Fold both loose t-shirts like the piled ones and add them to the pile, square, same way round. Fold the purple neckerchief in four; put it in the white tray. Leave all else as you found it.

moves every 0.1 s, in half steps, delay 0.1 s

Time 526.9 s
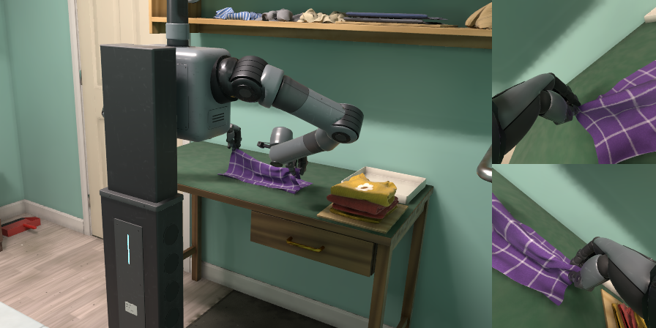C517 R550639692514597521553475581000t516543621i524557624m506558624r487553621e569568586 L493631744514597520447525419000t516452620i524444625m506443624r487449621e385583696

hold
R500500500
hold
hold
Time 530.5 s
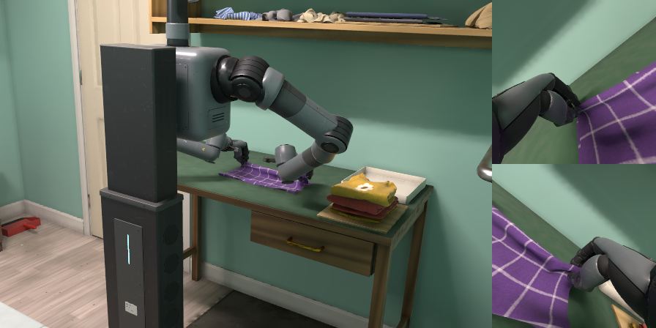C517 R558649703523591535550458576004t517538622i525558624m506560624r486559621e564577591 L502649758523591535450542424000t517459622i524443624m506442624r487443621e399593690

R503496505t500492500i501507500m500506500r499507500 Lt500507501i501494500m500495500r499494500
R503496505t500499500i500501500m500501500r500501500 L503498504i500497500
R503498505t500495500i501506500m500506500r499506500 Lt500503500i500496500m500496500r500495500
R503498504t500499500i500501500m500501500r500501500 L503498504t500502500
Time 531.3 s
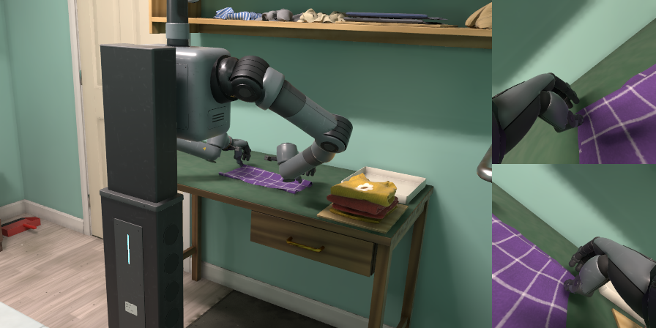C517 R560648706523591535550458576030t517524624i526570625m506571625r485571621e564577592 L503649759523591535450542424024t517473624i525433624m506433624r486432621e400593691

R503498504t500494500i501506500m500506500r499506500 L501498504t500503500i500496500m500497500r500497500
R503498504t500499500i500501500m500500499r500501500 L501498504i500498500m500499500
R503498505t500494500i501505500m500505500r500505500 Lt500503500i500496500m500497500r500496500
R503496505t500499500i500501500m500501500r500501500 L502500502t500502500i500498500m500498500r500498500
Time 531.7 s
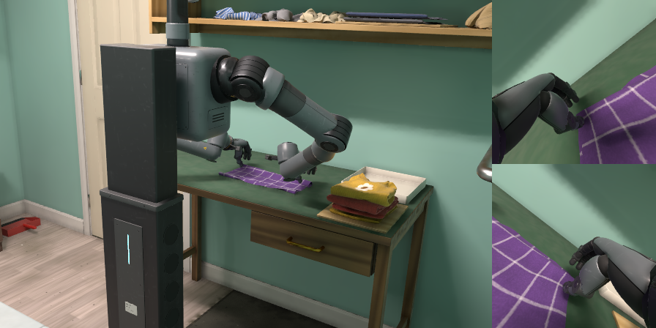C517 R561647707523591535550458576038t517520624i526575625m506575625r485575621e564577593 L504648760523591535450542424031t517477624i526429625m506429625r485429621e400593691

R503496505t500493500i501506500m500506500r499506500 L503498504t500504500i500497500m500496500r500496500
R503498504t500491500i501508500m500509500r499509500 Li500498500
Rr499508500 Lr500498500
L500500500
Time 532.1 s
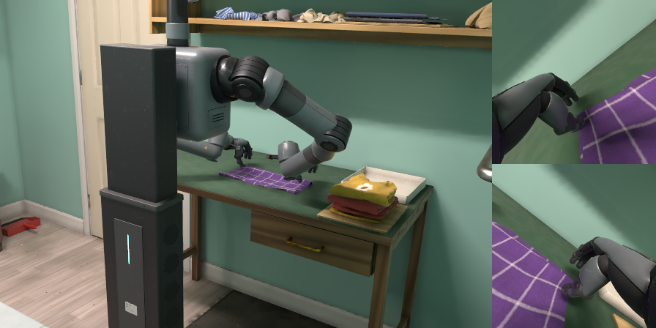C517 R561647708523591535550458576050t517513624i527581625m506581625r484581621e564577594 L504648760523591535450542424038t517480624i526426625m506426625r485425621e401593691

hold
hold
R505502507491502506500t500503500i500498500m500497500r500497500
R509504515480500514500i500496500m500495500r500495500e510476529
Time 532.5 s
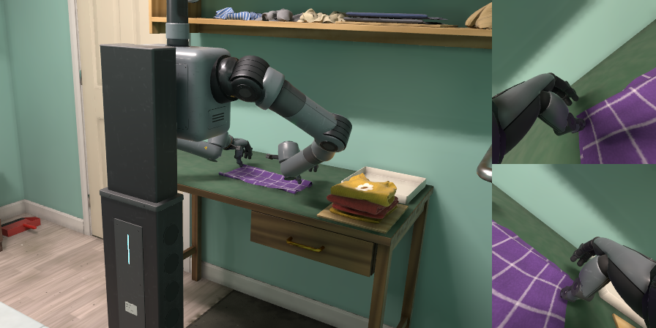C517 R561647708522591534550459576059t517509624i527584625m506585625r484585621e564577594 L504648760523591535450542424040t517481624i526426625m506425625r485425621e401593691

R510506518475500517500i500496500m500495500
R509506516475500515500t500503500i500496500m500496500r500496500
R507508515475500515500t500503500i500497500m500497500r500497500
R509508513476500515500i500497500m500497500r500497500
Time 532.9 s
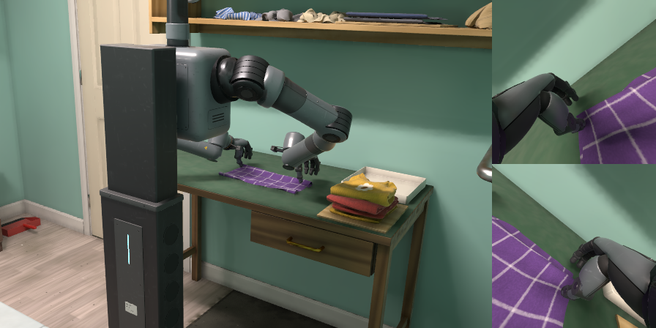C517 R563649711511598517554479582050t517513624i527580625m506579625r484580621e565572600 L504648760523591535450542424040t517481624i526426625m506425625r485425621e401593691

R506512511480500514500t500499500i500499500m500499500
R504514509485500509500t500506499i500495499m500497499
R504516507487500507500t500502500i500499500m500499500
R503518505489500506500t500504500i500498500m500499500
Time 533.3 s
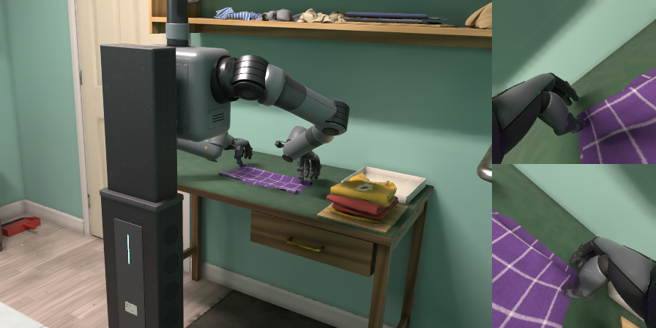C517 R564652713503600504555495584043t517516624i526576625m506576624r485577621e565568607 L504648760523591535450542424040t517481624i526426625m506425625r485425621e401593691

R502512502493500505500t499500500i500502500m500501500
Rt500500499i500501500
Rt500499500
hold
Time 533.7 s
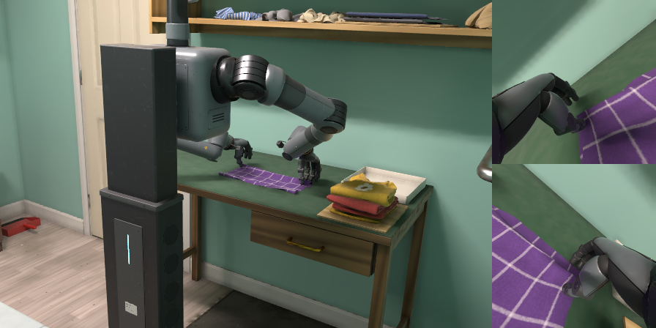C517 R564654713500600500555501584043t517517623i526577625m506577624r485577621e564568610 L504648760523591535450542424040t517481624i526426625m506425625r485425621e401593691

Rt500502500i500498500m500498500r500498500
R500500498t500505500i500497500m500499500r500497500
R497500496t500502500i500498500m500498500r500498500
Rt500503500i500498500m500499500r500495500
R497498496t501511498i499493499m500496500r501494500
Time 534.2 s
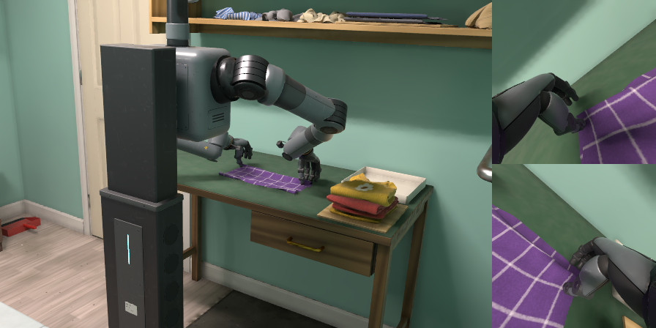C517 R564654713500600500555500584039t517520624i526575625m506576624r485575621e564568610 L504648760523591535450542424040t517481624i526426625m506425625r485425621e401593691

R497498496t500503500i500496500m500496500r500497500
R497500495t500504500i500497500m500498500r500496500
Rt501512497i499493498m500496499r500496500
R497500496t500502500i500496500m500496500
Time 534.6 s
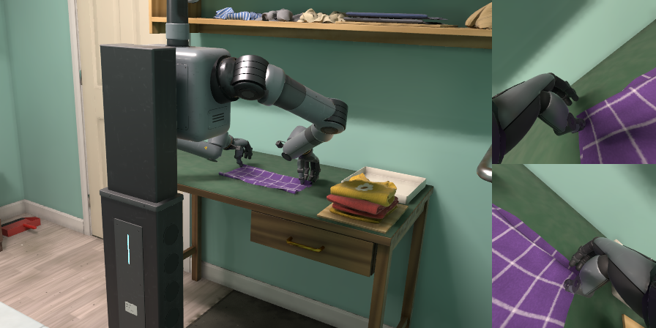C517 R564653712500600500555500584029t517525623i526570625m506572624r485570621e564568609 L504648760523591535450542424040t517481624i526426625m506425625r485425621e401593691

R497500496
R497500495t499498502i500499501m500497501r500497500
Rm500496501
R499498496t500503500i500498500m500499500r500495500
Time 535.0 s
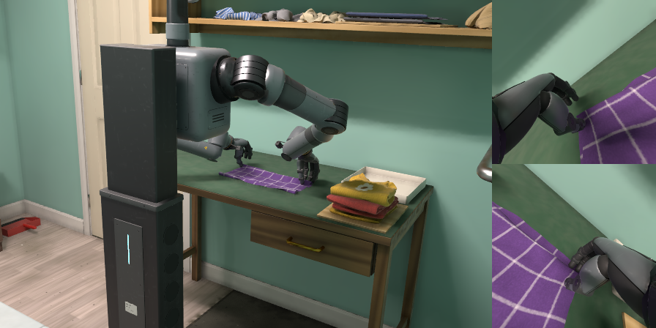C517 R563653711500600500555500584022t517528623i525566624m506568624r486566621e565568609 L504648760523591535450542424040t517481624i526426625m506425625r485425621e401593691

R497500495t501513496i499491498m500495498r500495500
R497500495t500504500i500496500m500495500e504494499
R497500496i500497501
R497498496t499498502i500498501m500496501r500497500
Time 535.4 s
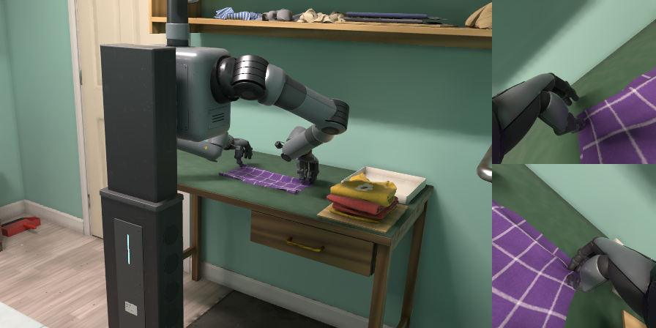C517 R563653710500600500555500584007t517537622i525559624m506563624r486560621e565567608 L504648760523591535450542424040t517481624i526426625m506425625r485425621e401593691

R495498497t500502499i500498499m500499499r500495500
R497500496t502516495i499491497m500495498r501494500
R497500496t503526489i499486494m500492496
R497500496t503525488i499486494m500491497
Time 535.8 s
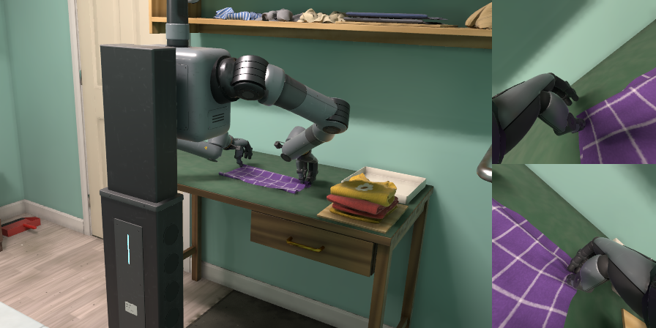C517 R562653709500600500555500584002t517539622i524556623m506559624r487556621e565567608 L504648760523591535450542424040t517481624i526426625m506425625r485425621e401593691

Ri499486494
R500500498t504521490
Ri499485494r500499500
Rt504521490m500494498
Rt504522489r500498500
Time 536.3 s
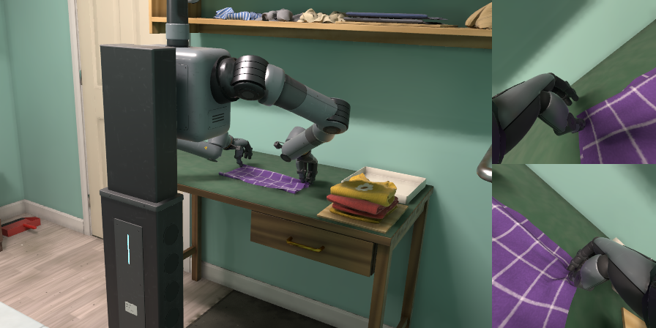C517 R562653709500600500555500584000t517544621i524556624m506555623r487553621e566567607 L504648760523591535450542424040t517481624i526426625m506425625r485425621e401593691

Ri499484493
Rm500493497
hold
R500498498502500500500
R497490495507500495500
R496482491513500491500
R494478489515500491500
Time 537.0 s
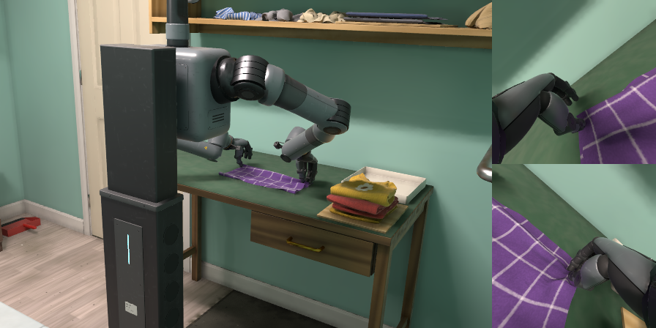C517 R561653709501600502555498584000t517544621i524555624m506555623r487551621e566567606 L504648760523591535450542424040t517481624i526426625m506425625r485425621e401593691

R492478489516500489500
R491480487520500486500
R491480485522500485500
R490480482524500485500e499514465
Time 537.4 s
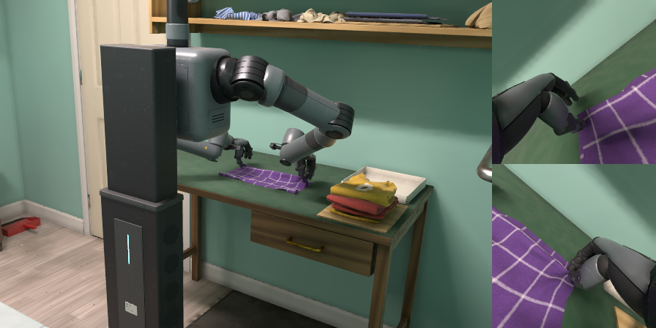C517 R560648707510599514554483582000t517544621i524555624m506555623r487551621e567569599 L504648760523591535450542424040t517481624i526426625m506425625r485425621e401593691

R489482484522500487500e498512470
R492490489515500491500e498508482
hold
hold
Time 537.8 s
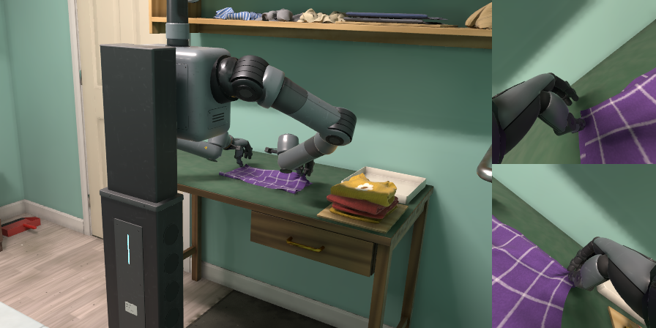C517 R558644704519594528552466579000t516544621i524555624m506555623r487551621e567572593 L504648760523591535450542424040t517481624i526426625m506425625r485425621e401593691

hold
hold
hold
R503502505507500496500
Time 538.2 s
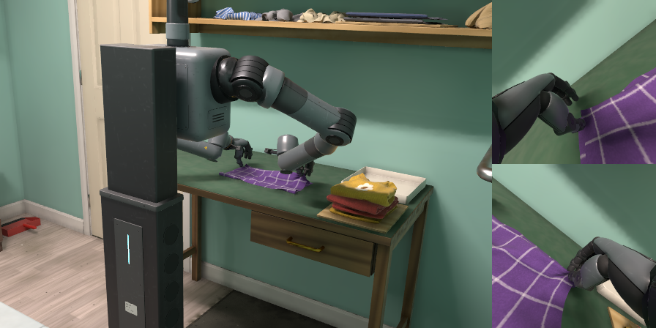C517 R558644704519594528551466579000t516544621i524555624m506555623r487551621e567572593 L504648760523591535450542424040t517481624i526426625m506425625r485425621e401593691

R504504509513500493500
R506506509515500491500
R504506511516500489500
R504506511516500489500t504523489
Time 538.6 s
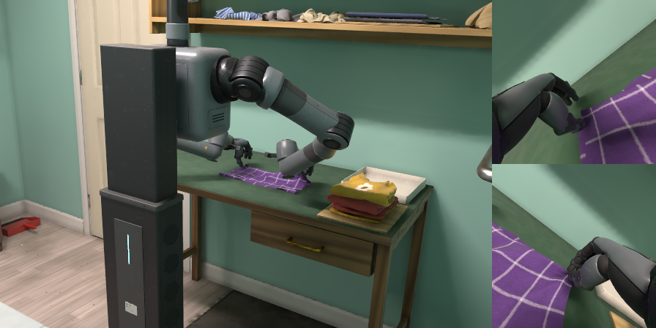C517 R560645706524590536549456575000t516544621i524555624m506554623r487551621e565575593 L504648760523591535450542424040t517481624i526426625m506425625r485425621e401593691

R504506511515500491500
R504510507509500494500
R501514504i499484493r500499500
R501514504
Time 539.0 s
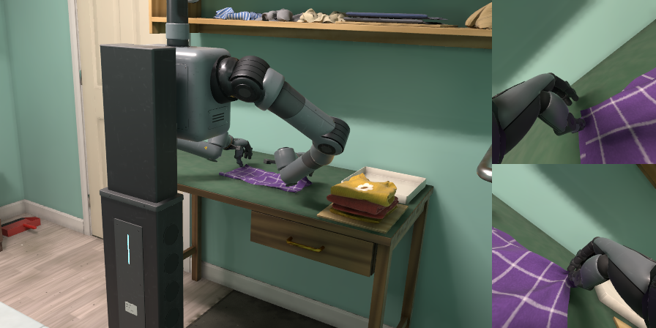C517 R561647708529585544547447571000t516544621i524555624m506555623r487551621e562579594 L504648760523591535450542424040t517481624i526426625m506425625r485425621e401593691

R500514502
R500514498491500506500m500493497
R497514495482500514500
R495512493477500517500e512480508
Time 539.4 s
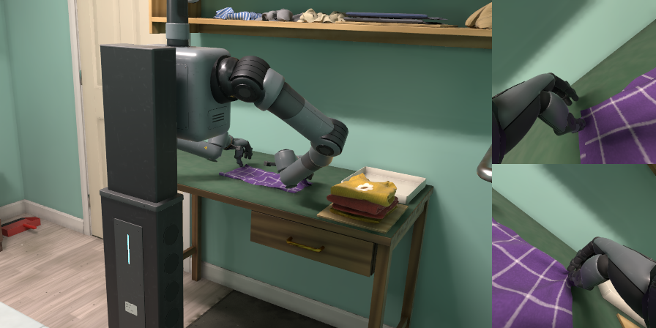C517 R561650708526588540548452573000t516544621i524555624m506555623r487550621e561580594 L504648760523591535450542424040t517481624i526426625m506425625r485425621e401593691

R492512491476500515500e513476512
R497508495475500515500
R499504496473500516500
R498500498473500518500
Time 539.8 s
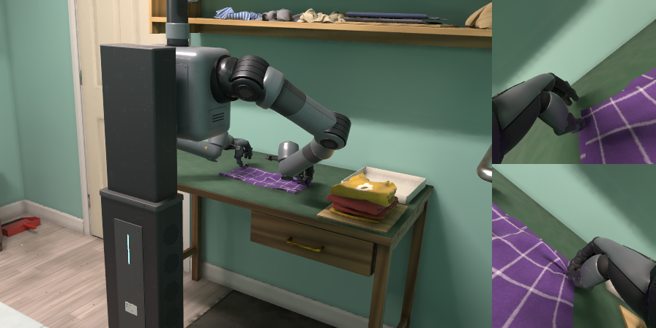C517 R559652706515596523553472580000t516544621i524555624m506555624r487550621e564576597 L504648760523591535450542424040t517481624i526426625m506425625r485425621e401593691

R498504498473500518500
R498504498475500517500
R498502498476500515500i499483493
R500502498484500509500
